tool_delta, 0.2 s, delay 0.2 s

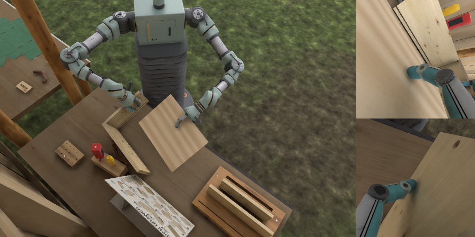R -236 1256 852, 28 93 24, 63 1 -78, 21, tips 0 -6 145, 16 19 151, -16 19 151. L 14 1216 686, -76 44 -48, -34 -90 -28, 18, tips 0 -6 139, 12 -20 149, -12 -20 149. Base. Camera 2141, 2 86 52, 100 -2 0

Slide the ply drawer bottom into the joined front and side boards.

R496499487499508500485t500531476i495480495m506481495 L500501499500500500497t500476474i497521496m503520496 B500500500
